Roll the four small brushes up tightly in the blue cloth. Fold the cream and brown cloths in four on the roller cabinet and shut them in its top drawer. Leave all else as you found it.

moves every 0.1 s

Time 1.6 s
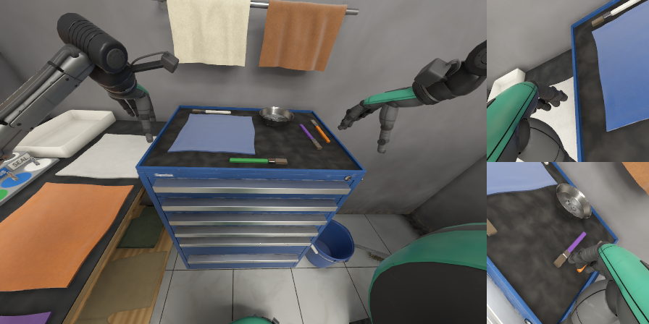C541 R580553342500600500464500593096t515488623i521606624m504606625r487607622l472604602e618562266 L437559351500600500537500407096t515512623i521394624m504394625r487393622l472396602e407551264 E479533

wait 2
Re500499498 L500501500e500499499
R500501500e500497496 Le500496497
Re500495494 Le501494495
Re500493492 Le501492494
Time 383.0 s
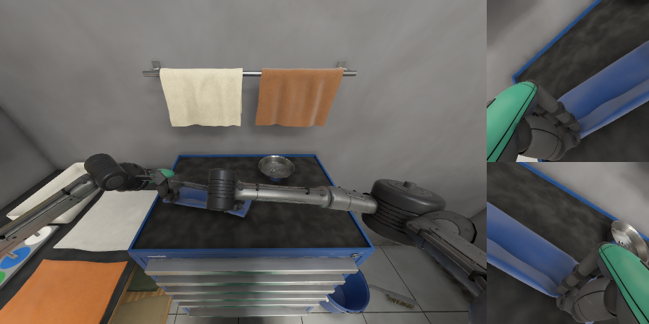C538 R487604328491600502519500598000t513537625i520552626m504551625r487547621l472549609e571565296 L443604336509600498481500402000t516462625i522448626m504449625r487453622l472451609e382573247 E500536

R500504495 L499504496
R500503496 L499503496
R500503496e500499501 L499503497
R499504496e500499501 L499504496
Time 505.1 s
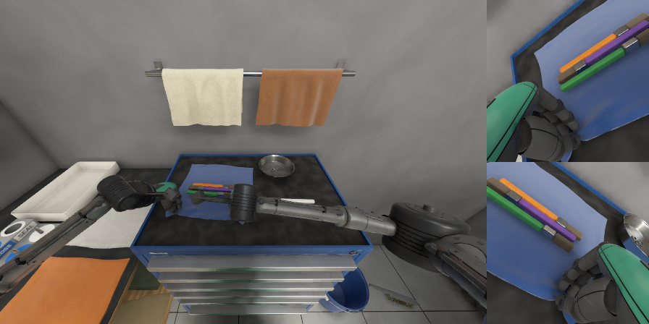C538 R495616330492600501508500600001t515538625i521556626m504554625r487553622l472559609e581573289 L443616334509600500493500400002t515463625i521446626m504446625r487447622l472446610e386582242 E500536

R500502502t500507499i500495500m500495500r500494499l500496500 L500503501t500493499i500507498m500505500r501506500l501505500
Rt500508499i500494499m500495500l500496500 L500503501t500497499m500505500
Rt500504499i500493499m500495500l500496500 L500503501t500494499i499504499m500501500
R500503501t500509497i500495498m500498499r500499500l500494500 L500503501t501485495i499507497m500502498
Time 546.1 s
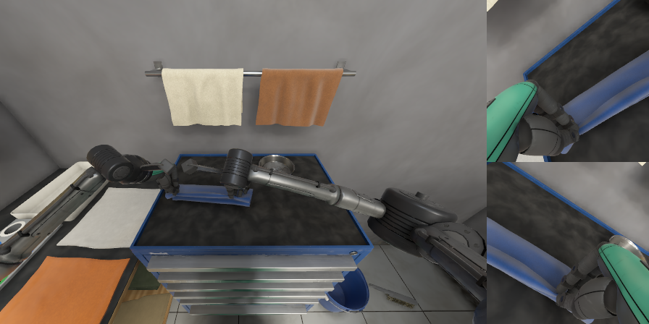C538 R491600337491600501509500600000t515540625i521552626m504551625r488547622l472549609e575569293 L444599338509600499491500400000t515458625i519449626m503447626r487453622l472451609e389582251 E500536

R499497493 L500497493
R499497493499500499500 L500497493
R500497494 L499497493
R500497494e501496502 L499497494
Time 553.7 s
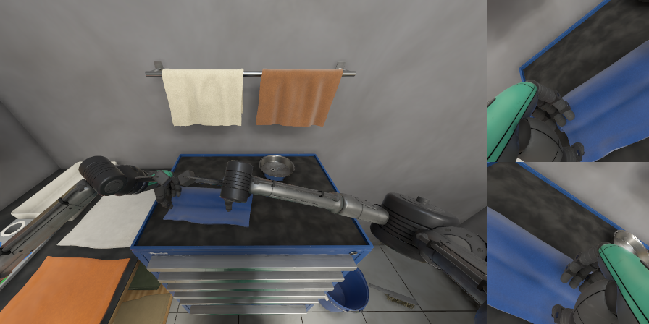C538 R490602332489599501507500600036t515521624i521572626m504573625r487572622l472575609e576571292 L445602333511599499490500401037t515479624i521427625m504427625r488427622l472425609e387582245 E500536

R499500511500496502500t500482500i500518500m500515500r500513501l500518500 L506500510499503498500t500518500i500482500m500482500r500487501l500482500
R499500510500496502500t500482500i500518500m500517500r500518500l500517498 L506500510500503498500t500518500i500482500m500483500r500484501l500484498
R499500510500497502500t500484500i500515500m500517500r500516500l500514496e504496501 L506500509500503498500t500516500i500485500m500485500r500484500l500488497
R499500510500497502500r500513499 L506499509500503498500r500487499l500493497
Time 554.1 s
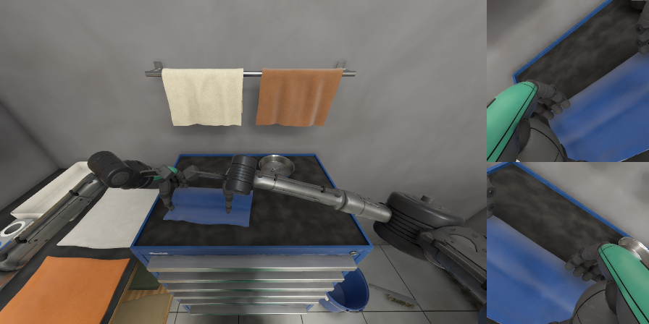C538 R490602336487599500502500600078t515500624i521594626m504593625r487593622l472593608e578570292 L447602337513599497485499401079t515500624i521405625m504406626r487407622l472405607e389583249 E500536

R499500510500497502500 L506500510500503498500r500493499
R499500510500496502500 L506500510500502498500
R498500510500496503500 L506500510500502498500l501501501
R498500510500497503500 L506499510500503498500
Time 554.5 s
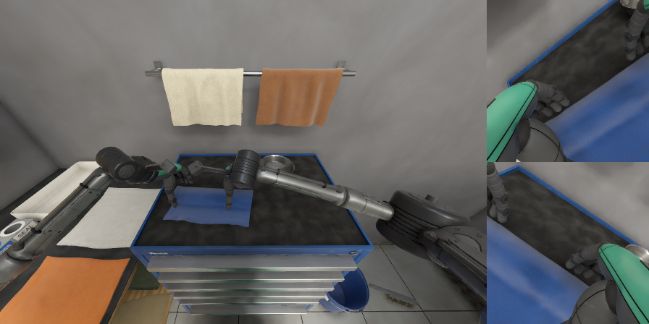C538 R489602340484599499496500600083t515497624i521596626m504596625r487597622l473594608e579569292 L450602341516599497482500402084t515503624i521404625m504404625r487403622l472403606e392584253 E500536

R499501510500497502500 L506500510500503498500l500501501
R499500510500497502500 L506500510500503498500l500499500
R499500510500497502500 L506500510500502497500
R499500510500496502500 L506500510500502498500
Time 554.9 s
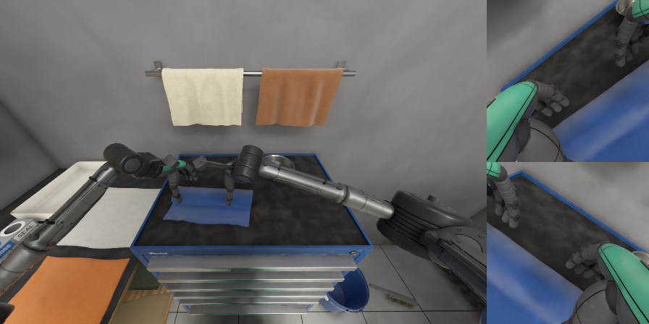C538 R488602344481598498492500600083t515497624i521596626m504596625r487597622l473594608e579569292 L452602345519598496478500402085t515503624i521404625m504404625r487403622l472403606e394585256 E500536

R499501509500497502500 L506501509500502498500
R499500506500498502500 L504500506500502499500
hold
hold
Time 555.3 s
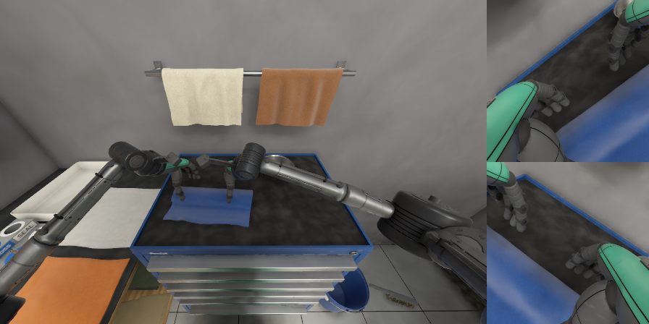C538 R488602346479598497489500599083t515497624i521596626m504596625r487597622l473594608e579569291 L453602347520598495476500403085t515503624i521404625m504404625r487403622l472403606e396585259 E500536

hold
hold
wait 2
R500505500 L500504500
R500509500 L499509500
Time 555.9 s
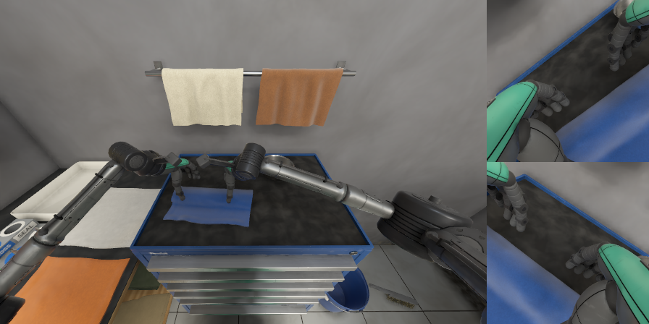C538 R488603346479598498489500599083t515497624i521596626m504596625r487597622l473594608e579569291 L453603347520598495476500403085t515503624i521404625m504404625r487403622l472403606e396586258 E500536

R500512500 L499513500
R499511500 L500513500
R499512500 L500512500
R500512500 L500511501
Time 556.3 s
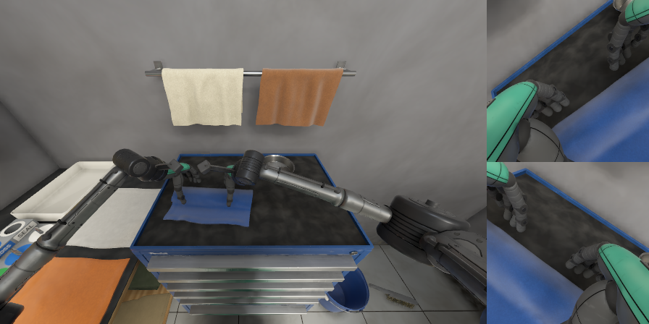C538 R488608346479598498489500599083t515497624i521596626m504596625r487597622l473594608e579571290 L453608347520598495476500403085t515503624i521404625m504404625r487403622l472403606e396587257 E500536

R500512500 L500512500
R500512501 L500512500
R500511501 L500512500
R500511500e501501499 L500511501
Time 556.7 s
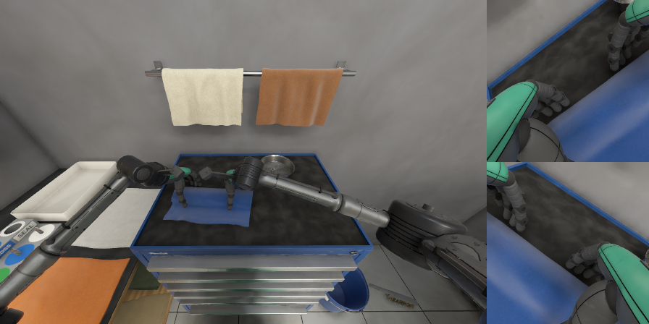C538 R488613347479598498490500599083t515497624i521596626m504596625r487597622l473594608e579573289 L453612347520598495476500403085t515503624i521404625m504404625r487403622l472403606e397588255 E500536

R500507500 L500507500
L500503500
hold
hold
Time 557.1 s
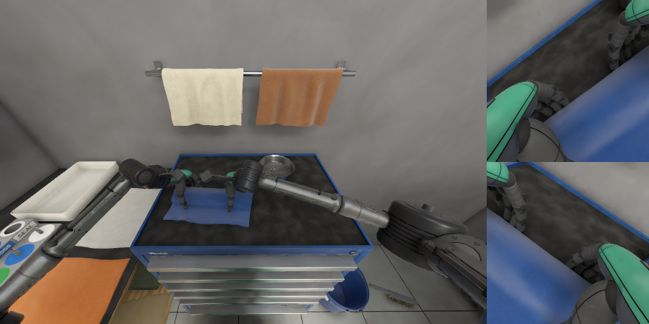C538 R488615347479598498490500599083t515497624i521596626m504596625r487597622l473594608e579573289 L453615347520598495476500403085t515503624i521404625m504404625r487403622l472403606e397588255 E500536

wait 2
Rt500503500i500498500m500497500r500497500l500496501 Lt500495500i500503500m500503500r500502500
Rt500506500i500496500m500495500r500495500l500494502 Lt500493500i500505500m500505500r500504500l500502501
Rm500495500r500495500l500494501 Li500505500r500505500
Rt500505500i500496500m500495500r500495500l499498500 Lt500494500i500505500m500505500r500505500l500502501
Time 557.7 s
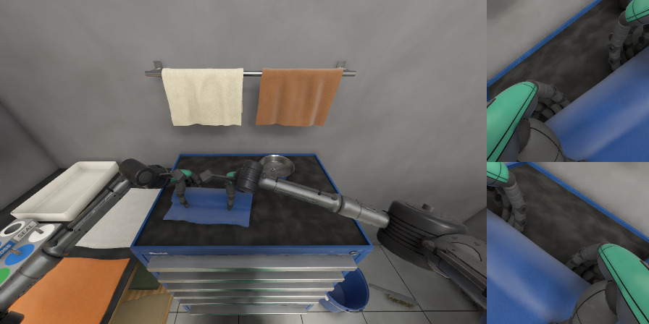C538 R488615347479598498490500599074t515503624i521592626m504591625r487592621l473584611e579573289 L453615347520598495476500403074t515497624i521408625m504408625r487407622l472405607e397588255 E500536

Rt500505500i500496500m500495500r500495500l499501499 Lt500494500i500505500m500505500r500505500l500504502
Rt500505500i500496500m500495500r500495500l499503498 Lt500494500i500505500m500505500r500505500l500504502
Rt500505500i500496500m500495500r500495500l499503498 Lt500494500i500505500m500505500r500505500l500504502
Rt500505500i500496500m500495500r500495500l499503498 Lt500495500i500505500m500505500r500505500l500504501
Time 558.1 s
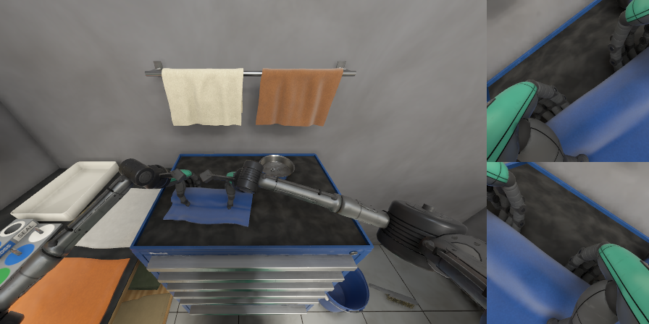C538 R488615347479598498490500599063t515508624i521587626m504585625r487586621l473582611e579573289 L453614347520598495476500403061t515490624i521414625m504414625r488414622l472410609e397588255 E500536

Rt500505500i500496500m500495500r500495500l499508498 Lt500495500i500505500m500505500r500505500l500505501
Rt500505500i500496500m500495500r500495500 Lt500496500i500505500m500505500r500505500l500505500
Rt500504500i500496500m500495500r500495500 Lt500496500i500505500m500505500r500505500l500505500
Rt500504500i500496500m500495500r500495500 Li500505500m500505500r500505500l500504500
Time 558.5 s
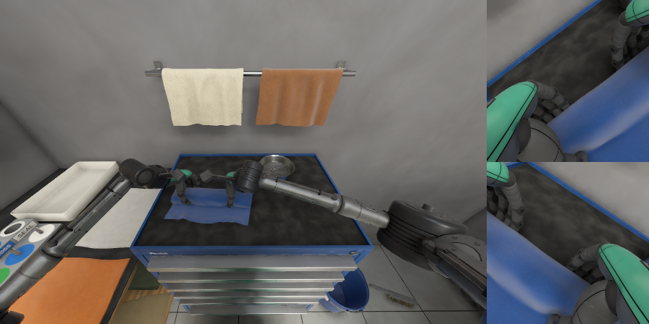C538 R488615347479598498490500599053t515512624i521583626m504579625r487580621l472590609e579573289 L453614347520598495476500403053t515487624i521418625m504420626r488420622l473416609e397588255 E500536

Rt500504500i500495500m500495500r500495500 Lt500496500i500505500m500505500r500505500l500505500
Rt500504500m500495500r500495500 Li500505500m500505500r500505500l500505500
Ri500495500m500495500r500495500 Li500505500m500506500r500505500l500504500
Rt500505500i500495500m500495500r500495500 Lt500495500i500505500m500506499r500505500l500504500
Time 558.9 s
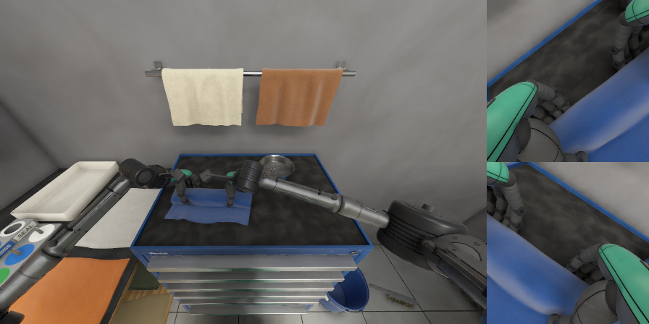C538 R488615347479598498489500599048t515514624i521579626m504575626r487574622l472590609e579573289 L453614348520598495476500403048t516486624i521421625m504425626r488426622l473422609e397588255 E500536

Ri500495500m500494500r500495500 Lt499500500i500505500m500506499r500505500l500504500
Rt500504500i500494500m500495500r500495500 Lt500497500i500502500m500502500l500506500
Rt500504500i500494500m500494500r500495500 Lt500492499i500504499m500502499r500503500l500505500
Rt500505500i500493500m500494500r500495500 Lt501486498i500505499m500503499
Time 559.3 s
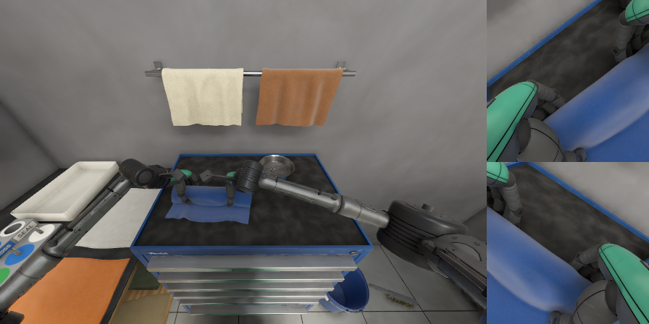C538 R488615347479598498490500599039t515516625i521573626m504568626r488567622l472590609e579573289 L453615347520598495476500403039t515481624i521425625m504429625r488430622l472428609e397588255 E500536

Ri500493500m500494500r500495500 Li500506499r500502500l500502500
Rt500506500i500493500m500494500r500495500 Lt500490499i500505500m500503500r500502500l500503500
Rt500505500i500493500m500494500r500495500 Lt500494499i500505500m500504500r500503500l500504500
Rt500505500i500493500m500494500r500495500 Lt500495499r500503500
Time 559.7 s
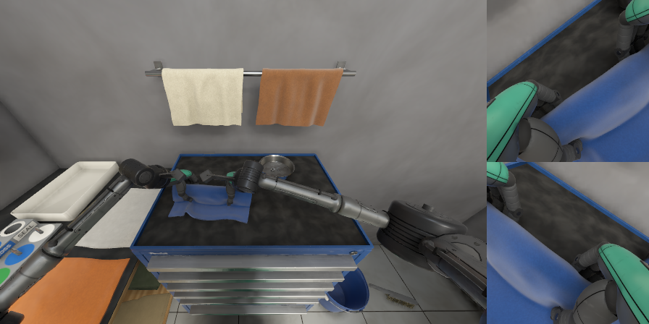C538 R488615347479598498490500599026t515522625i521565626m504561626r488561622l472590609e579573289 L453615347520598495476500403025t516471623i521431625m504433624r488433622l472432609e397588255 E500536

Rt500506499i500492499m500494499r500495500 Lt500495499i500505499m500504500r500504500l500503500
Rt500507499i500492499m500494499r500495500 Lt500495499i500505499m500503500l500503500
Ri500492499m500494499r500495500 Lt500495499m500503500r500503500
Rt500501500i500498499m500495500r500495500 Lt500494499m500503500l500502500
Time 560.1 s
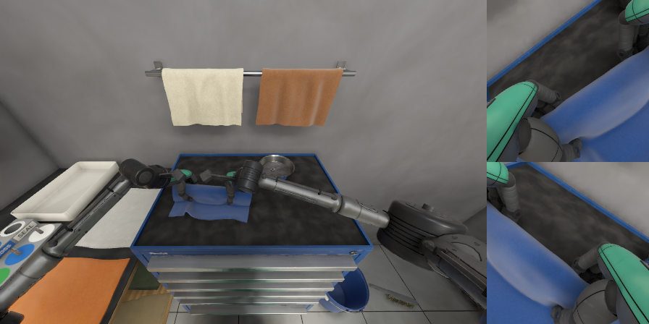C538 R488615347479598498490500599020t515523625i521560626m504555626r488555622l472590609e579573289 L453615347520598495476500403021t515471623i521433624m504436625r488437622l472435609e397588255 E500536

Rm500495500r500495500 Li500504500r500502500l500502500
Rm500494500r500495500 Lt501493499
Rm500493499r500495500 Li500505499m500503499r500502500l500502500
Rt499504500m500497499r500499500 Lt501493499i500506499r500502500
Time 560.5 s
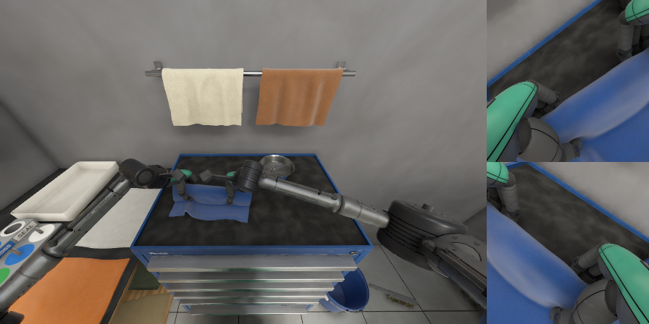C538 R488614347479598498490500599020t516521625i521560625m504552627r488550622l472590609e579573289 L453614347520598495476500403020t515470623i521433625m504437625r488439622l472437609e397588255 E500536

Rt500509498i500497499m500497498 Lt501492498l500502500
Rt500514497i499494498m500496497r500500499 Lm500503499r500502500
Rt500516496i499493498r500499500
hold
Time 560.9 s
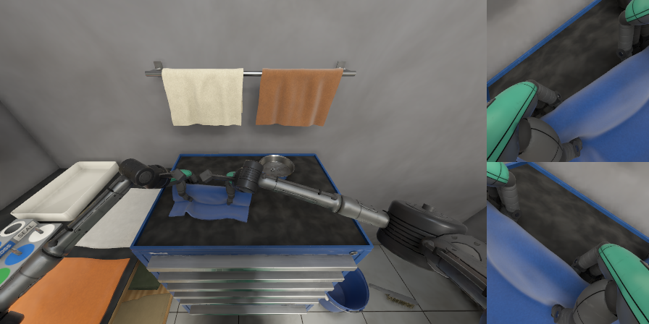C538 R488615347479598498489500599017t516524624i521559625m503553626r488550622l472590609e579573289 L453614347520598495476500403019t516470623i521434625m504438625r488440622l472439609e397588255 E500536

hold
hold
hold
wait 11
R500497501501500500500 L500496501
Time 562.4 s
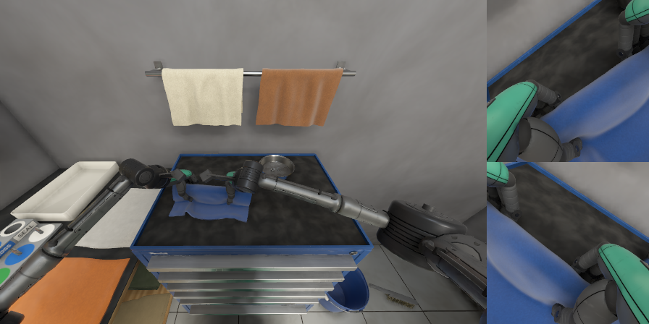C538 R488615347479598498490500599016t516525624i521559625m503553626r488550622l472590609e579573290 L453614347520598495476500403019t516470623i521434625m504438625r488440622l472439609e397588255 E500536

R500493501 L500492502501500499500
R500490502502500500500 L500490502
R500490502 L499491502502500500500
R500490502502499500500 L499490502i499506499
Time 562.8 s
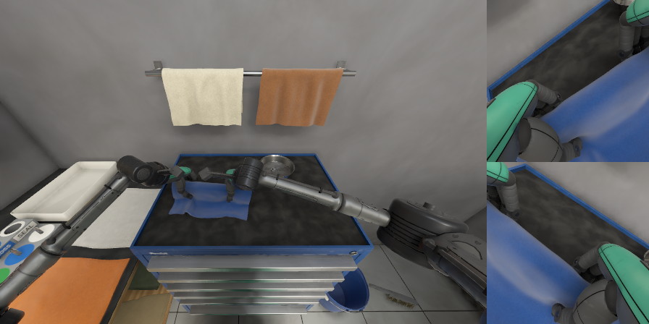C538 R488612347479598500490498599016t516525624i521559625m503553626r488550622l472590609e579572290 L453611348521598496476501403019t516470623i521434625m504438625r488440622l472439609e397588256 E500536

R500490503 L500490502502499500500
R500489505502500500500 L500490504
R500489507502500500500 L500490506502500500500m500503499
R500489510503499500500 L499489510503500500500
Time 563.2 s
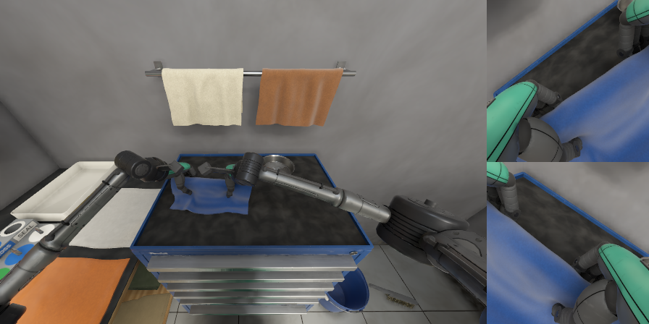C538 R488607349480598502489496599016t516525624i521559625m503553626r488550622l472590609e579571291 L453607350521598499476504403019t516470623i521434625m504438625r488440622l472439609e397587257 E500536

R499489513504499500500 L499489512504499499500
R499489515504499500500 L499488513504499499500l500501500
R500489515504499499500 L499488513504499500500
R500489515504499499500 L500489514504499500500
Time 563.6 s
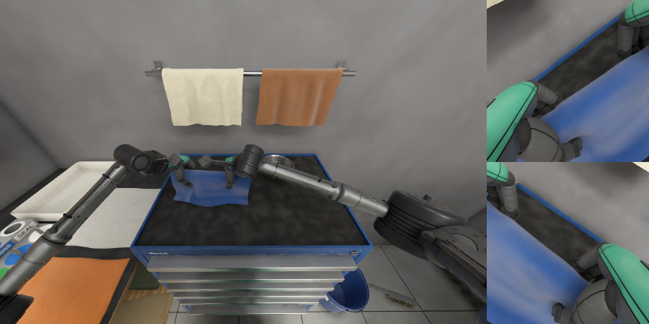C538 R488603355480598507487491599016t516525624i521559625m503553626r488549622l472590609e578569292 L453603355521598504477509403019t516470623i521434625m504438625r488440622l472439609e398587260 E500536

R500489515504499500500 L500489515504498500500
R500490516504499500500 L499490515504499500500
R499493517504499500500 L499491516504499500500
R499495519504500500500e495494504 L499495518504499500500
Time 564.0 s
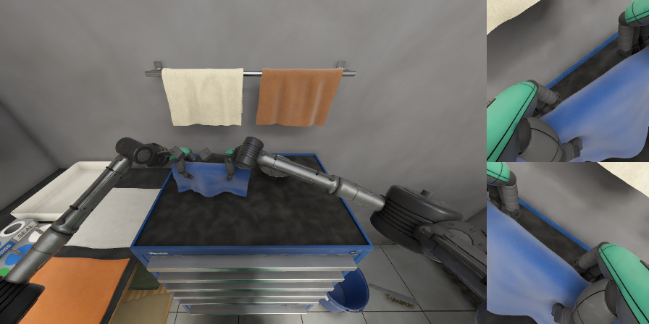C538 R487600362480597512486485598016t516525624i521559625m503553626r488549622l472590609e576567294 L452599362521597509479514403019t516470623i521434625m504438625r488440622l472440609e400586264 E500536

R500496520503500500500 L500496519504499499500t500491498
R500497521503499500500 L500497520504499499500
R499498520503499500500 L500497520504499500500
R499497520504500500500 L499497520r500501499
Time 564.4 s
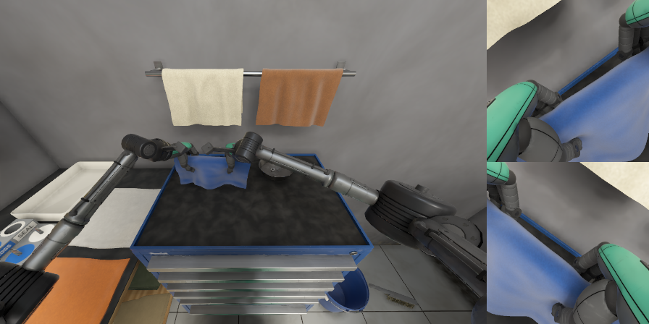C538 R487599371480597515485481597016t516525624i521559625m503553626r488549622l472590609e573565295 L452598370521597515480519404019t515470623i521434625m504438625r488440622l472440609e403586268 E500536

R499497520504500500500 L499497520504499500500
R499498520504499500500 L500498519504499500500
R500498519504499500500 L500499517504499500500
R500499517 L500498516503500500500
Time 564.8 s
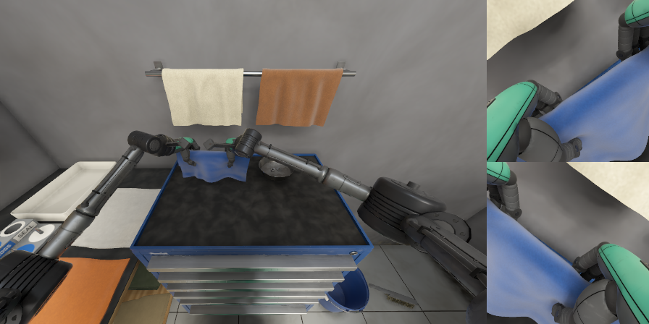C538 R487598379481596520484476596016t516525624i521559625m503553626r488549622l472590609e570565296 L452598378521596519481523405019t515470623i521434625m504438625r488440621l472440609e406585272 E500536

R500499515503500500500 L500499515503500500500
R500500514503499500500 L500500514503499500500
R500500513503499500500 L500500513503499500500
R499500513 L500500513503499500500
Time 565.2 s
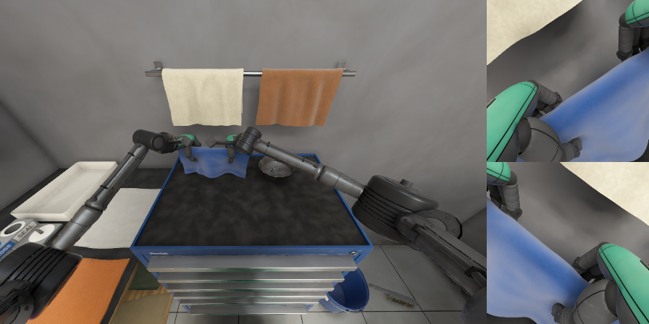C538 R487598385480595523484473595016t516525624i520559625m503553626r488549622l472590609e567564297 L452598384521595523482526405019t515470623i521434625m504438625r488440621l472440609e409584275 E500536

R499499514503500500500e494495503 L500500513503499500500
R500500514503499500500 L500500514503499500500
R500500513503499500500 L500500512
R500500508 L500499508502500500500
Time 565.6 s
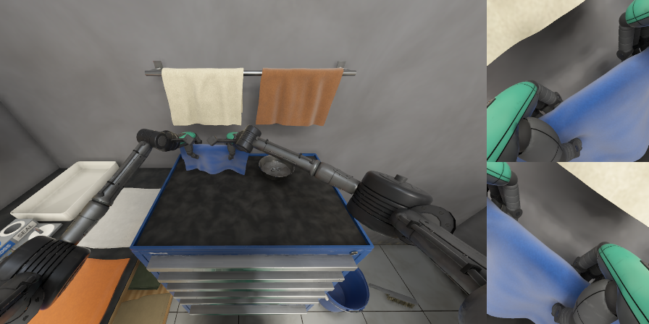C538 R487598391480594527483470594016t516525624i520559625m503553626r488549622l472590609e565562298 L452598390521594526482529406019t515470623i521434625m504438625r487440621l472440609e412583278 E500536

hold
hold
hold
hold
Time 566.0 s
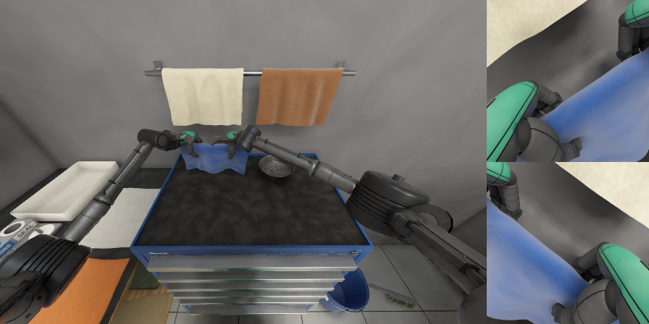C538 R487598392480594527483469594016t516525624i520559625m503553626r488549622l472590609e564562298 L452598390521594527482531406019t515470623i521434625m504438625r487440621l472440609e412583278 E500536

hold
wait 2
R499496499501500500500 L500496500501500500500
R499493499503500501500 L501493500503500500500
R499491500504500501500 L501491500504500500500
